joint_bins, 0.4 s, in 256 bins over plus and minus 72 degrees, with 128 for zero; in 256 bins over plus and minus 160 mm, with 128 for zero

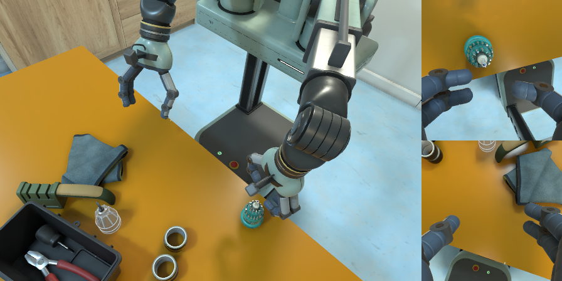R joints -21 102 98 0 -77 90, 618 50 193, 40 15 -91, 36 -93 0, 75, tips 0 -47 146, 12 45 147, -12 45 147. L joints 24 96 148 9 -102 54, 555 355 119, -5 -19 -98, -23 -95 19, 40, tips 0 29 130, 12 -28 131, -12 -28 131. Torso joints 534. Camera 846 456 629, -47 -42 -78, -71 71 5

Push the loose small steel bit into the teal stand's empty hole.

128 128 128 128 128 128 152 128 128 128 128 128 128 128 128 128 128 122 127 128 134 127 80 128 128 128 128 128 128 128 128 128 128
